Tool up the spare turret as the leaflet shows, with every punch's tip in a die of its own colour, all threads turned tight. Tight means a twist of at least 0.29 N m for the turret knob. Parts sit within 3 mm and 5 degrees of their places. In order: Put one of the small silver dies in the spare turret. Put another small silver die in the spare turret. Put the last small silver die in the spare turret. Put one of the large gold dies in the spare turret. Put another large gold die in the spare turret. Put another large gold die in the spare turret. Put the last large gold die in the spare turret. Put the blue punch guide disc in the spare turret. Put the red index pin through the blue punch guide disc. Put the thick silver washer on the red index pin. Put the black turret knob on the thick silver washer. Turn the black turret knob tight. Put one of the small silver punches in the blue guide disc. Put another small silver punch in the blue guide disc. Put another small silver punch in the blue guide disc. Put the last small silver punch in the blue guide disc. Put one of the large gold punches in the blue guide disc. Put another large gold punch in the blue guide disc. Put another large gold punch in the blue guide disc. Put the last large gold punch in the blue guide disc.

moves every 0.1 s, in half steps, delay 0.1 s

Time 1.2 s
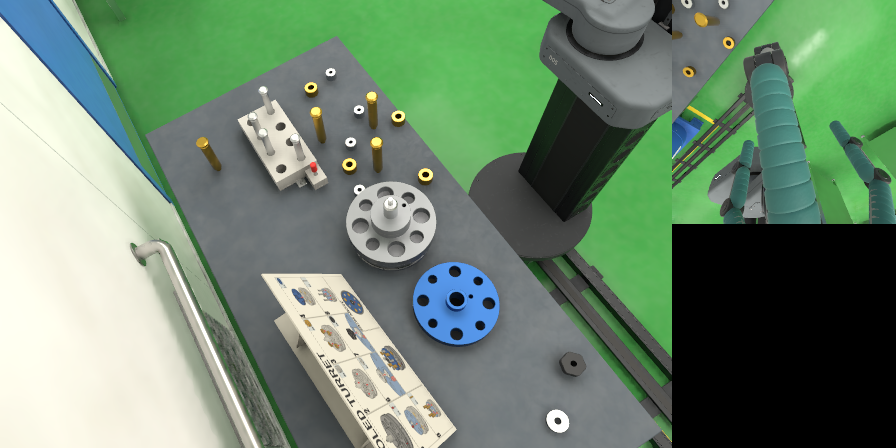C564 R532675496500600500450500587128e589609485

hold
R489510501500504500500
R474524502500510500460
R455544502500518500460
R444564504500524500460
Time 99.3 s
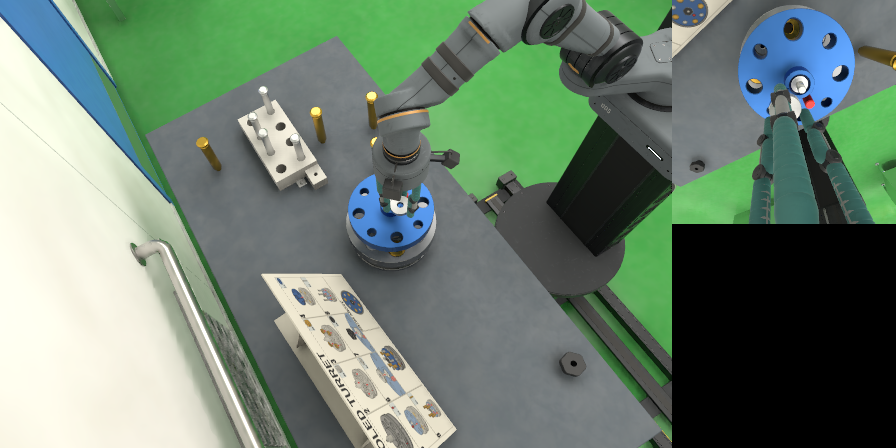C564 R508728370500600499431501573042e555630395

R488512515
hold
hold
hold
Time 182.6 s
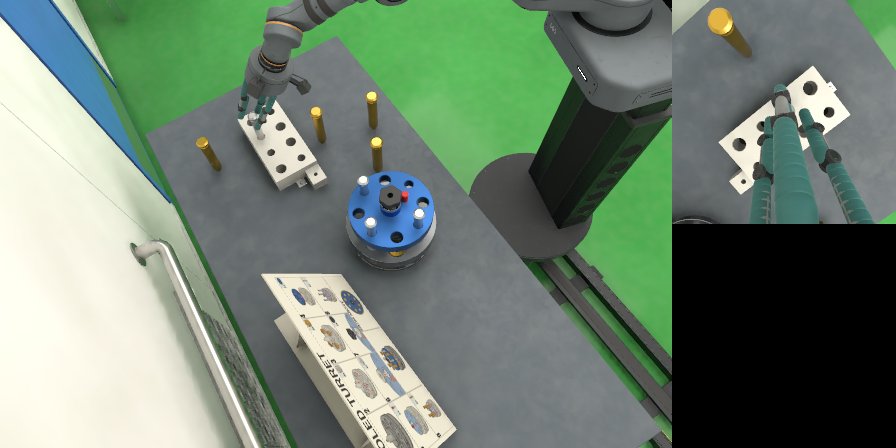C564 R420746444454589497449477583037e509660454

hold
hold
R500498500500500500479
hold
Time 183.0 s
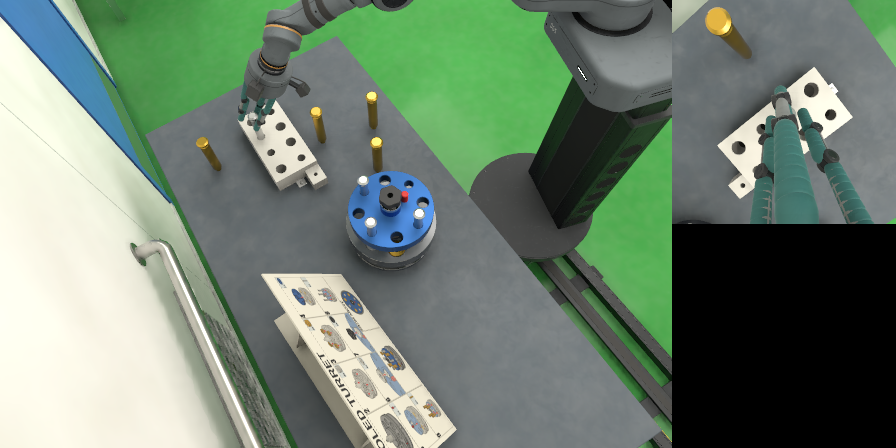C564 R419747444454589497449477583037e509663454

hold
hold
hold
hold
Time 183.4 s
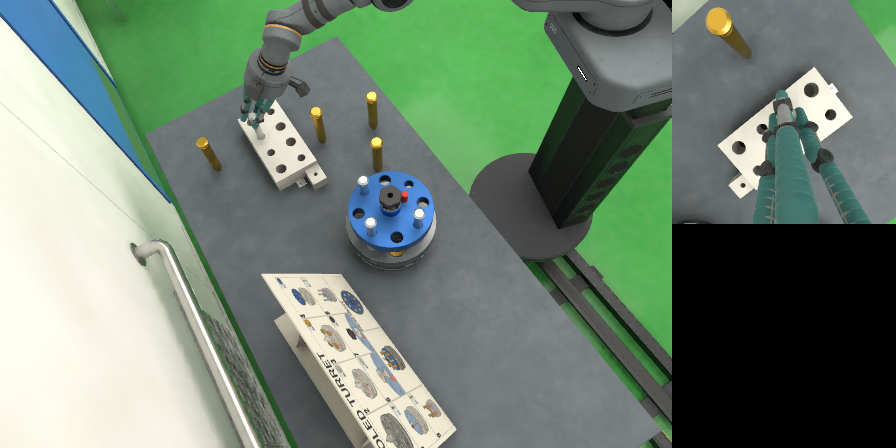C564 R419747444454589497449477583024e509663454

hold
hold
R500478500
R500454500
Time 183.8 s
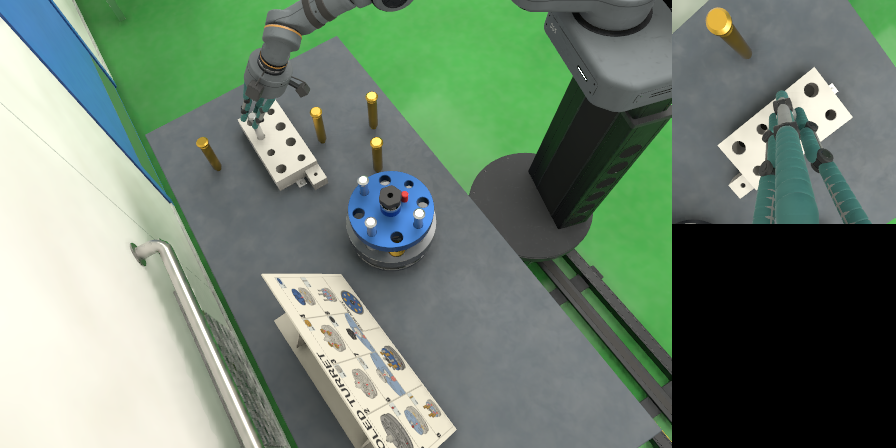C564 R419747444454589497449477583023e509663454

R504434500
R510426497
R529428484
R552436469500502500500
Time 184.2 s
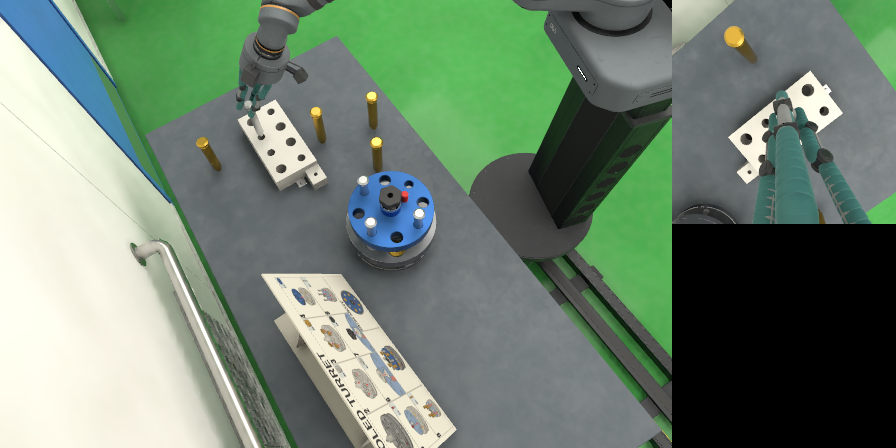C564 R421733443454589497449476583023e510653454

R571446457e547408487
R581454451500502498500e551420483
R588466450500502496500
R588472448500504496500
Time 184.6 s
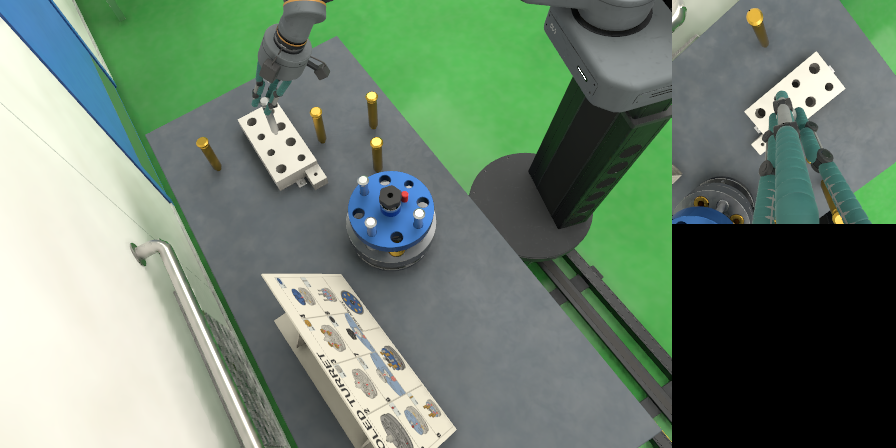C564 R436723434453588497450476583023e520633451

R590476448
R590478446500502498500
R592480448500502498500
R590482448500502498500
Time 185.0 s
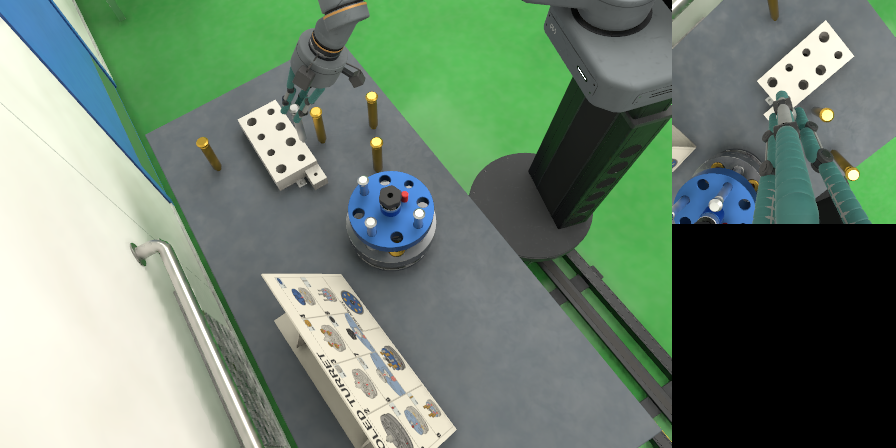C564 R455718423453588498452476584023e532620446

R590484446
R590484446500502498500
R590482446500504498500
R590482448
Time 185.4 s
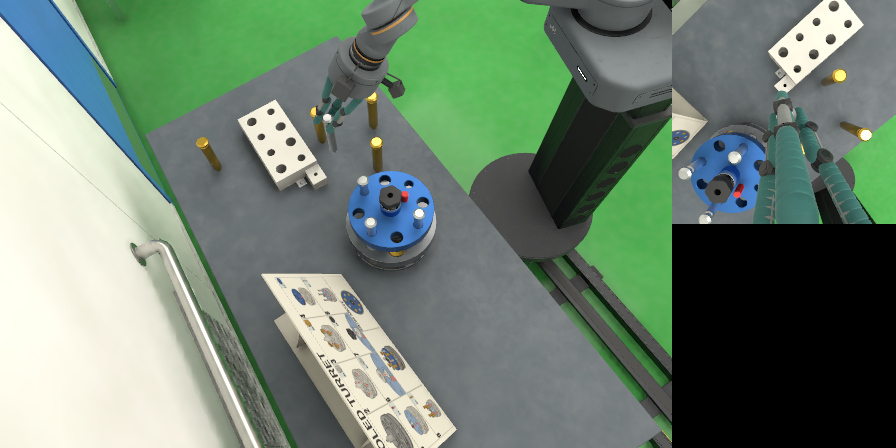C564 R474714412454589499453477585023e544612441

R590482448
R590484446500502500500
R592486446502504500500
R590490446502504498500
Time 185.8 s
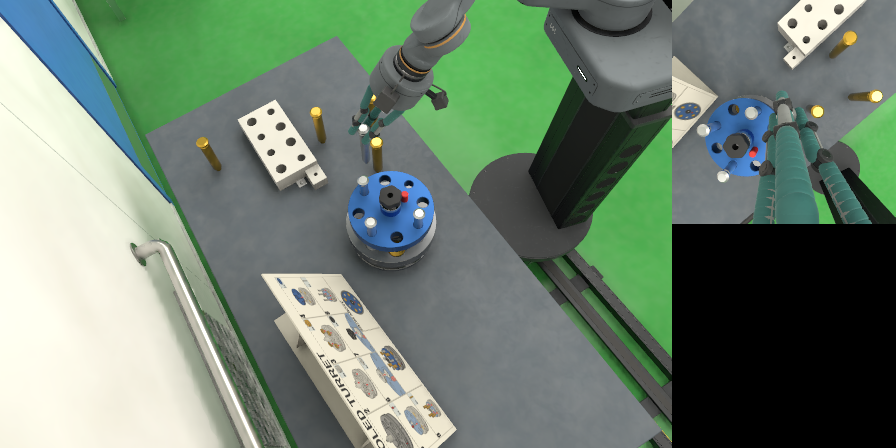C564 R494710401453588500455476586023e555607437

R586496448
R577502453
R558510466500502500500
R538518478
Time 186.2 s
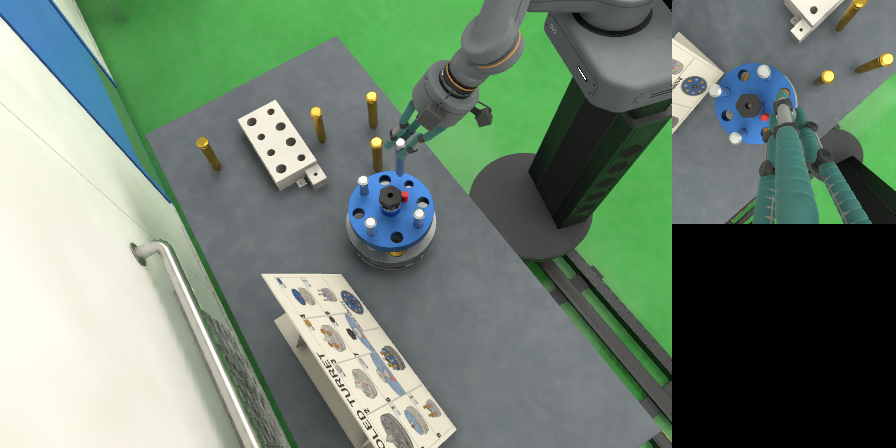C564 R510709392454589501456476586023e564605431

R519514489
hold
hold
R500498500
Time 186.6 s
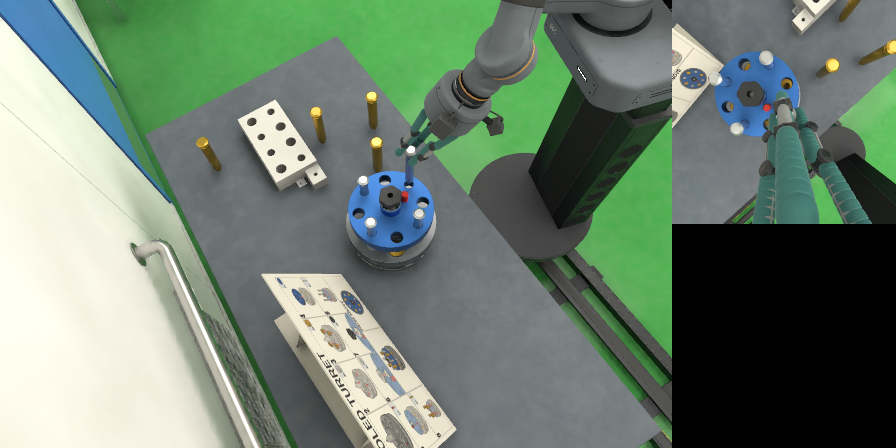C564 R515712389454589501456476587023e565606427

hold
R500502498
R500506498
R500512498
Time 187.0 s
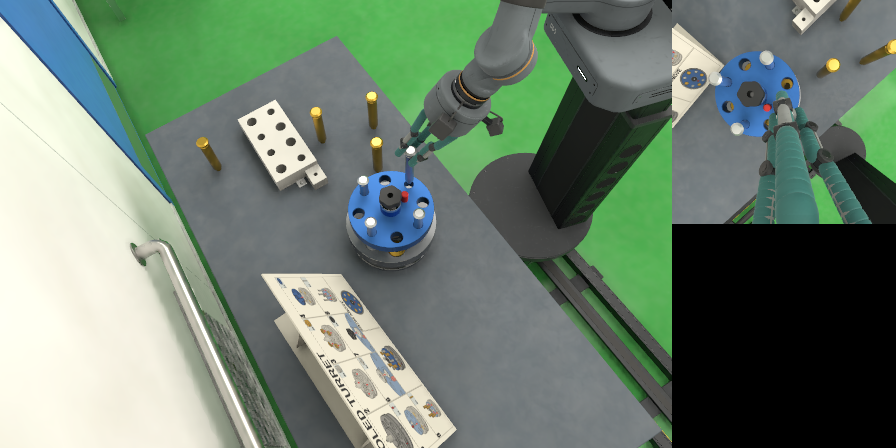C564 R515712389454589501456476587023e565606427

R502514500
R502518502
R502522502e494518494
R500528500
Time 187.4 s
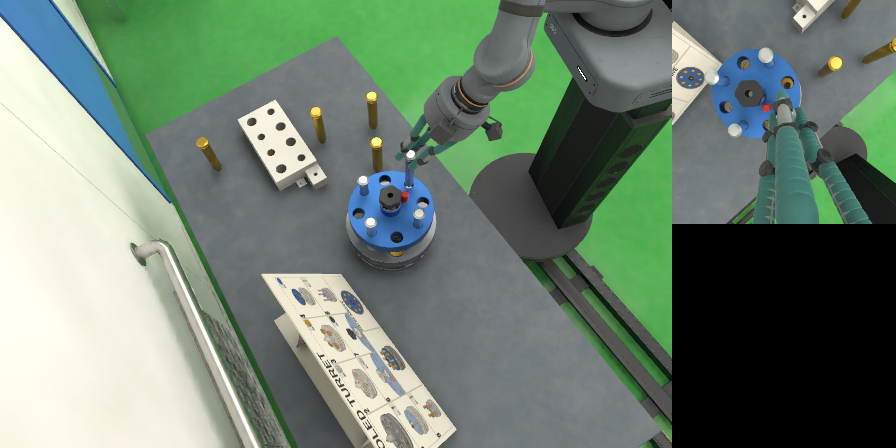C564 R515716389454589501456476587023e564607425

R500530500
R500534500
R500536500
R502534500
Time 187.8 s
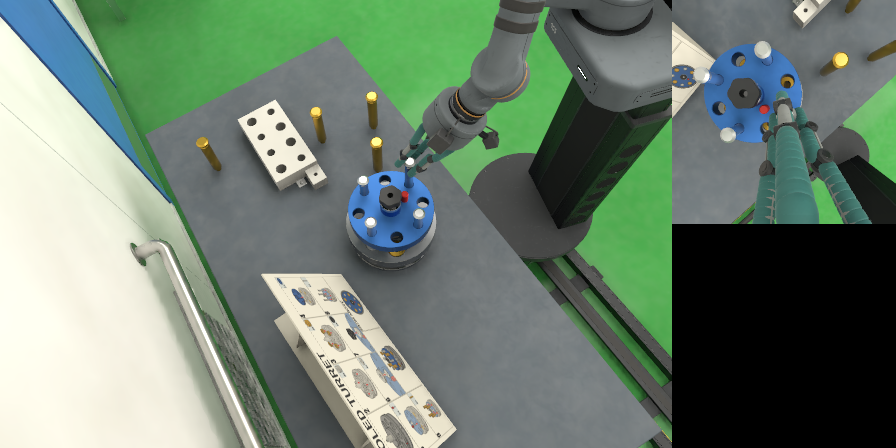C564 R514723389454589501456476587023e563612423

R502532500
R502528500
R500526500
R502520500
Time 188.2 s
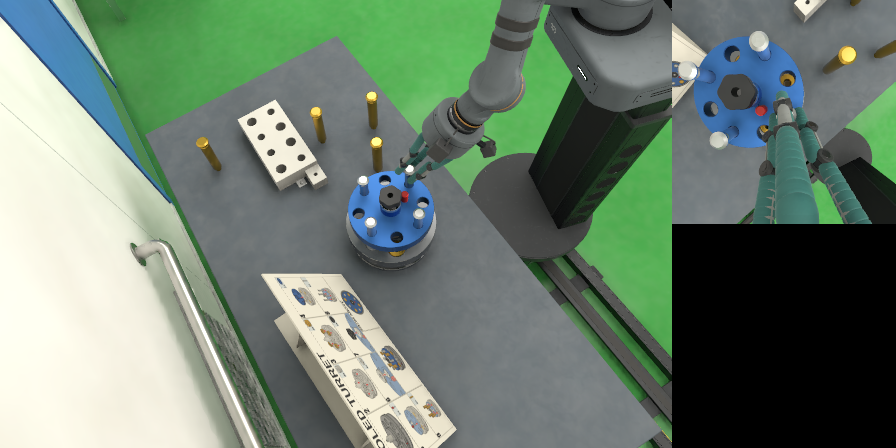C564 R514731389454589501456476587023e562617420

R502516498
R500508498
hold
hold
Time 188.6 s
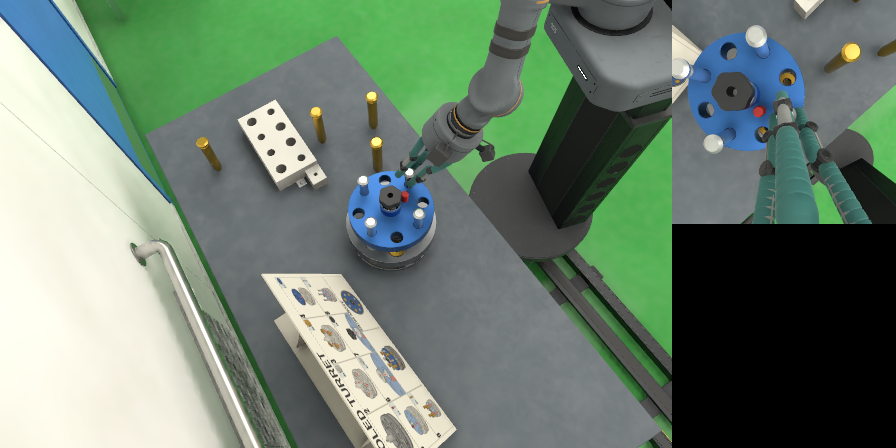C564 R514734389453588501457476587023e561619418

R500502500500500500510
R500502498500500500508
hold
hold
R506488502
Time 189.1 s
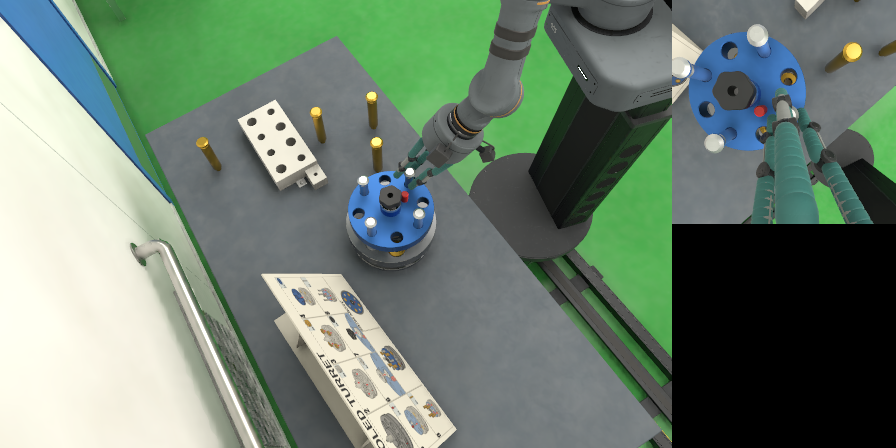C564 R515734388453588501457476587032e561620418

R518468501
R518452507500500496500
R507446520501498492500
R487456547501498488521
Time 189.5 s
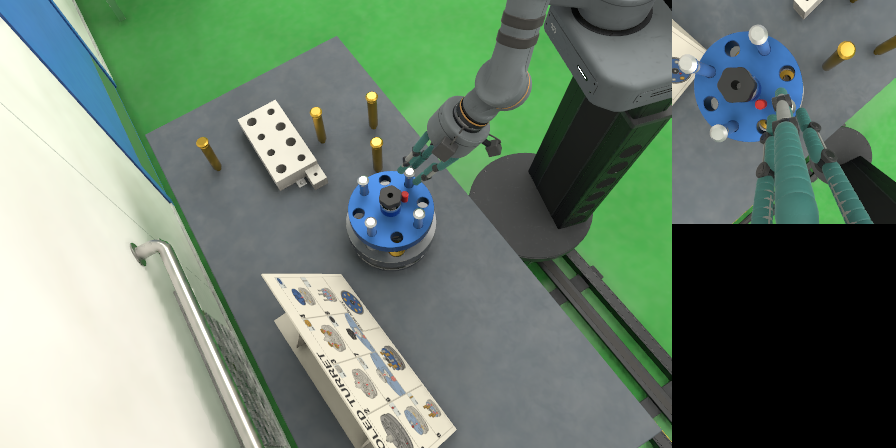C564 R517728389454589501456477587032e563615421

R475474578501498482500
R467492598499498480500
R465506602499496480500
R465514600501496480500
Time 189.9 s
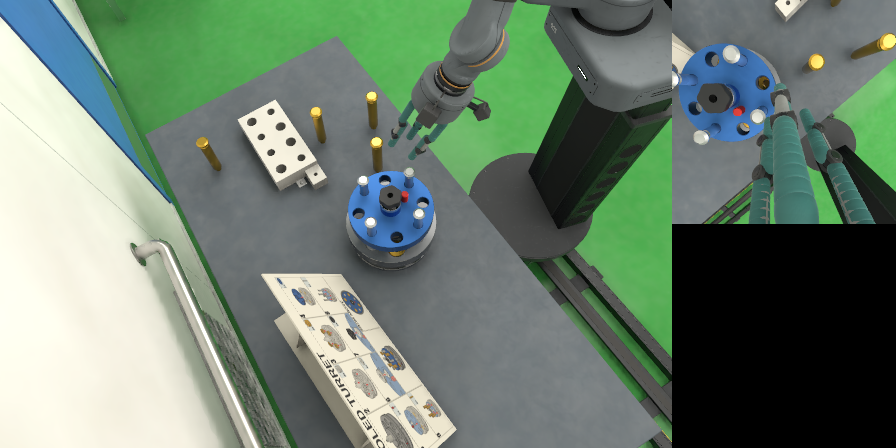C564 R513721404465594500452482586047e559607435

R468518594501498482500
R472520588501498484500
R474520586501496484500
R472522586501496484500
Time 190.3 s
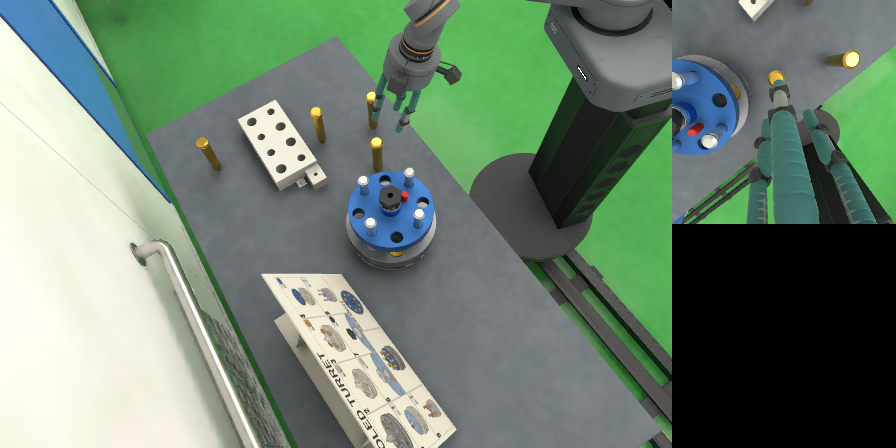C564 R506725424478597499448489585053e551606446

R470526592501496482500
R468530592501496482500
R470534588501496482500
R477538573501496486500
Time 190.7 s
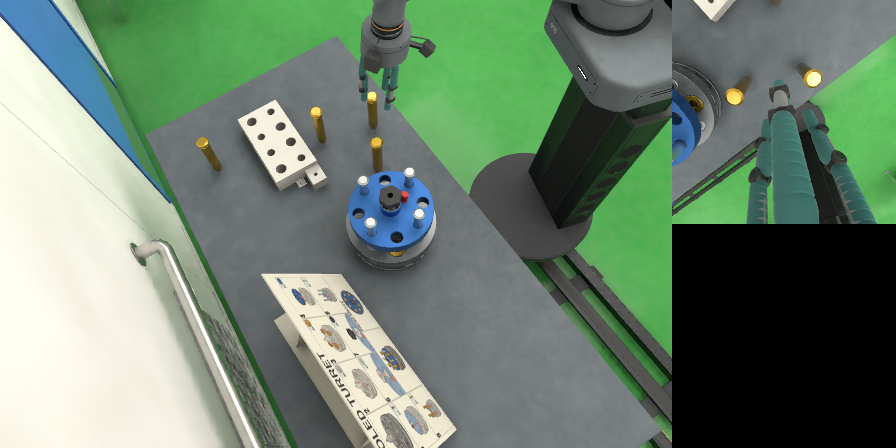C564 R500730441489599499445495584053e541611457

R485538549501498490500
R492528526502498494500
R497512508
hold
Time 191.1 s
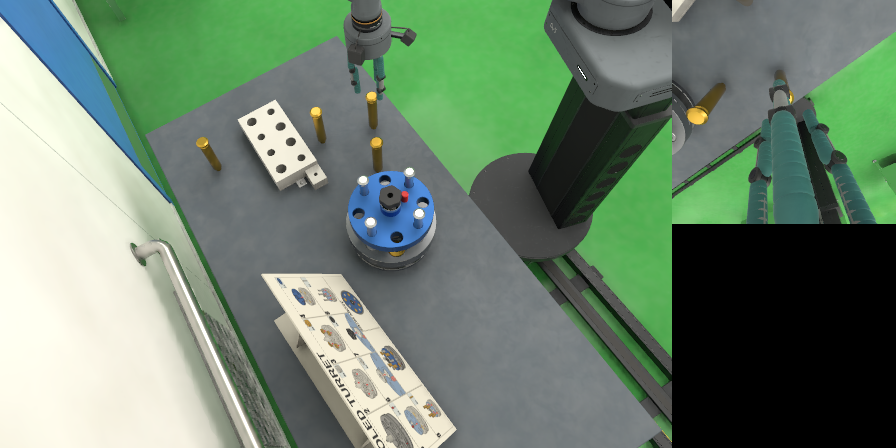C564 R496738455500600499443501582053e532619464

hold
hold
R498512498
R498526498
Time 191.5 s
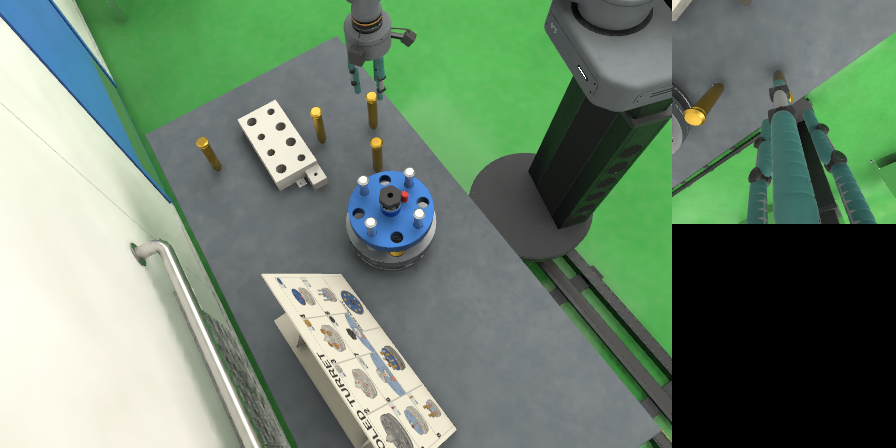C564 R496738455500600500443500582053e532619463

R498536498
R500540500500502500490
R500536500
R500528500
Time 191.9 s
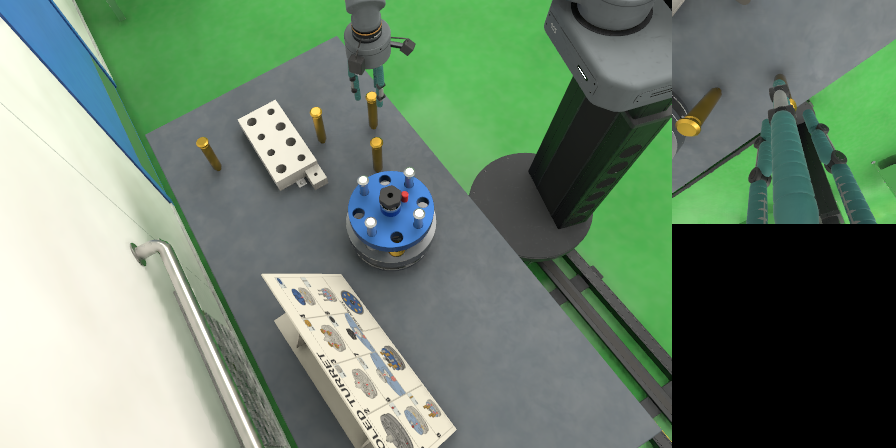C564 R496745455500600500443500582052e528623462

R500514500
hold
hold
R500500500500500500479
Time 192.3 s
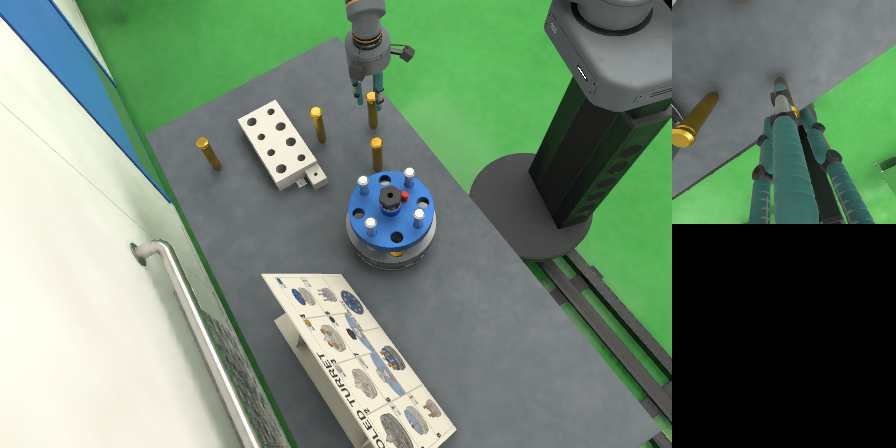C564 R495749455500600500444500583043e526626462

hold
hold
hold
hold
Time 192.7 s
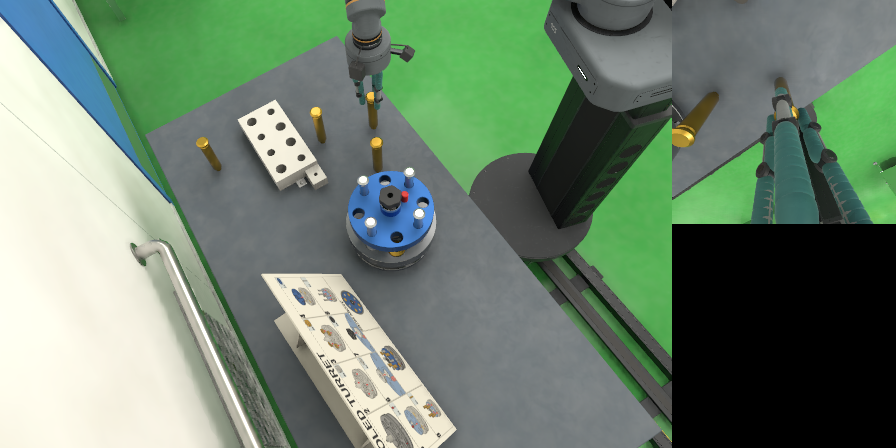C564 R495749455500600500444500583031e526626462

hold
hold
hold
R500478498500498500500
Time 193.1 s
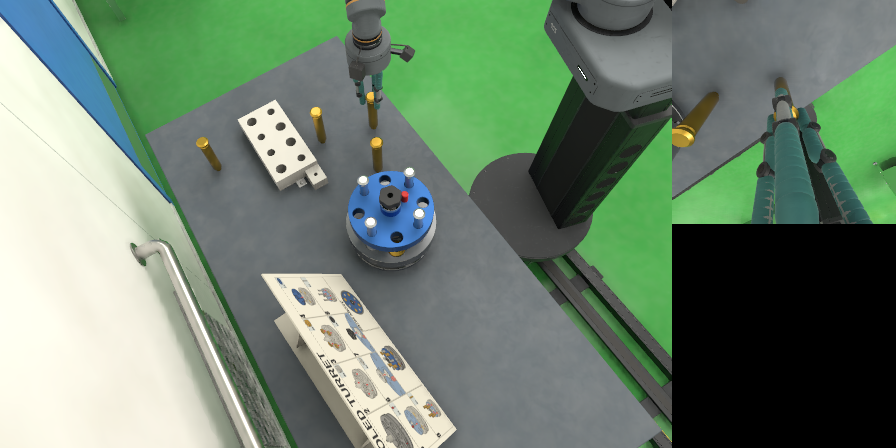C564 R495749455500600500443500583030e526626462

R503454492
R508432476500496500500
R515418459500494500500
R518418443500494500500
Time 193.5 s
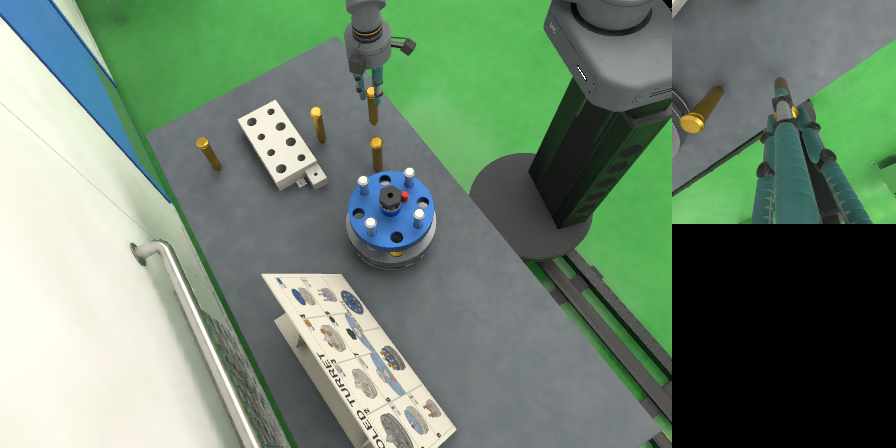C564 R496741452500600500442500582030e531620461

R523424431500494500500
R525430425500492500500
R525432424500492500500
R525434422500494500500
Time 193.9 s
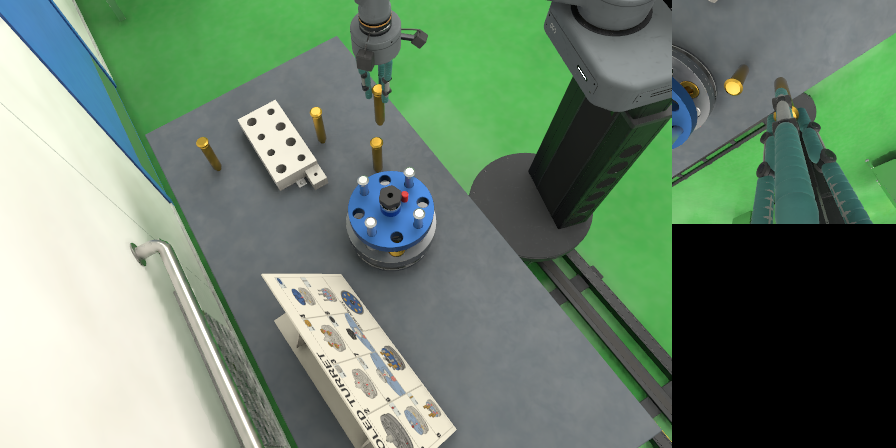C564 R501725439500600500438500578030e541611454

R525436420498494500500
R526438418498494500500
R528440418500494500500
R528440418500492500500e528492470
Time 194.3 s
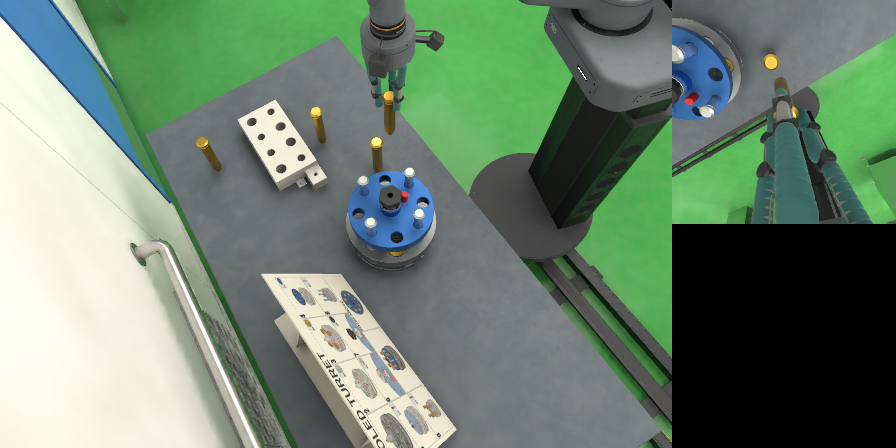C564 R507711422500600500434500575030e549605447

R528440418498492500500
R528444418498494500500
R528448416500494502500
R530460410500494502500
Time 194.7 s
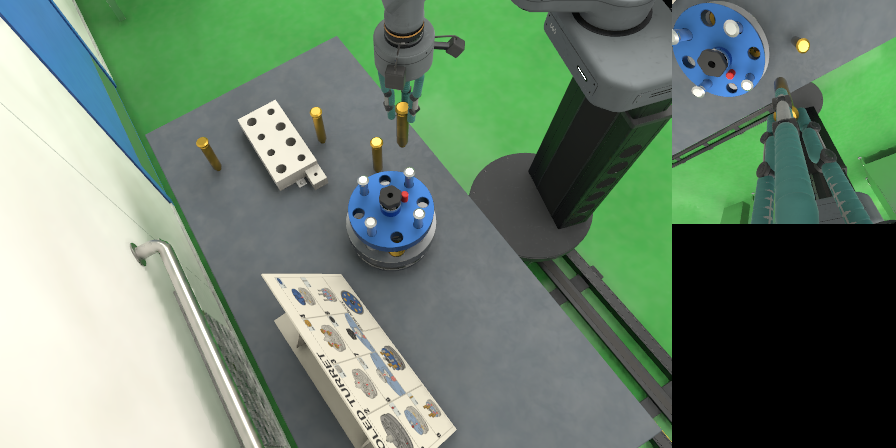C564 R513699404500600500430500572030e554604439

R530476408498494500500
R527502420498494500500
R520526435498494500500
R515554453500494500500
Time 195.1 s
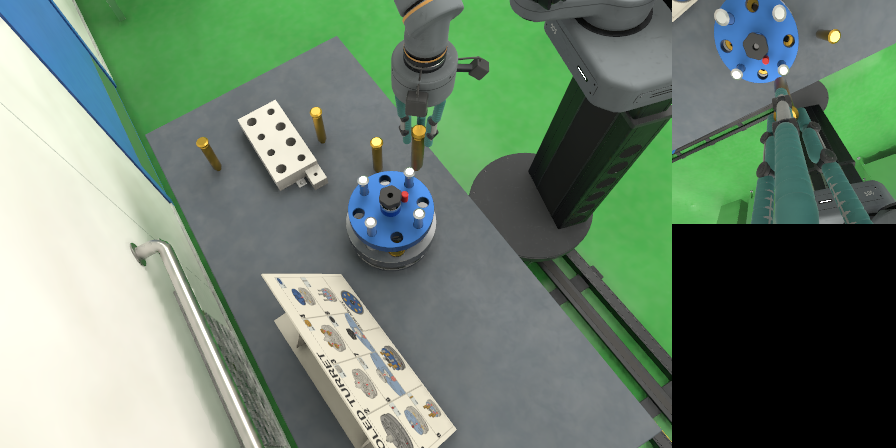C564 R519694385500600500427500569030e556605428

R510572469500494500500
R507570484498494500500
R504552496498496500500
R500526504
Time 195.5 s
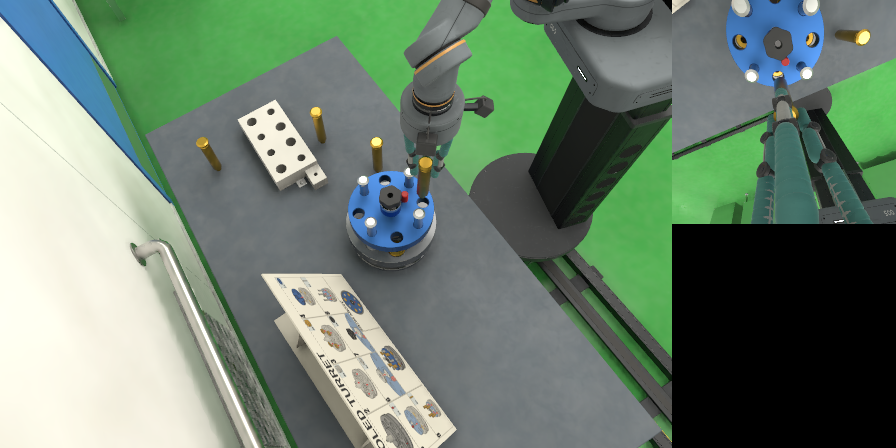C564 R522708377500600500424500565030e554610420

R500506504
hold
hold
R504500500
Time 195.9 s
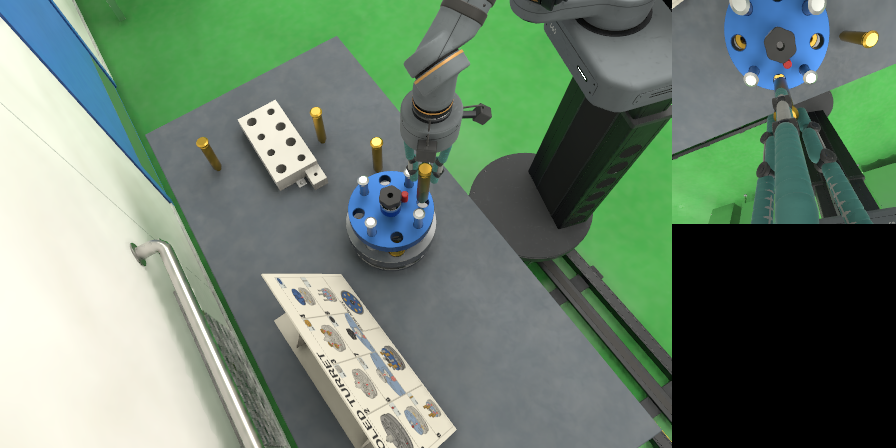C564 R522712377500600500424500565030e553611419

R506502498
R504508498502500500500
R502512500
R500518500
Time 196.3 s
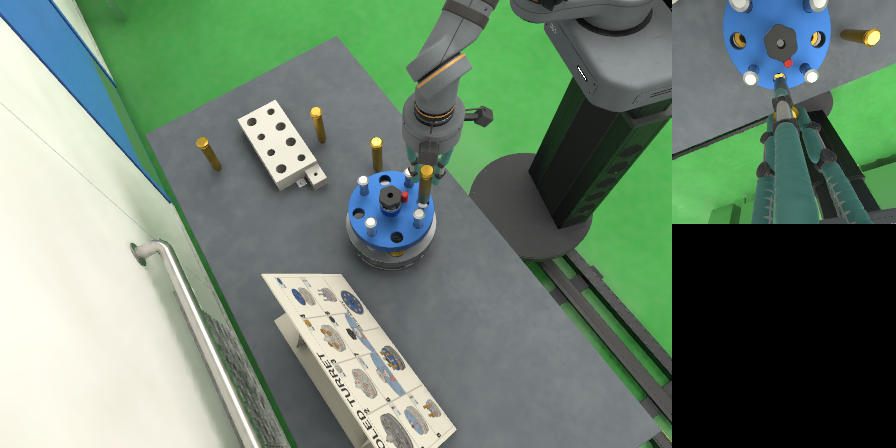C564 R522714377500600501424500565030e553611418

R500522502
R500524502
R502528500
R502532500
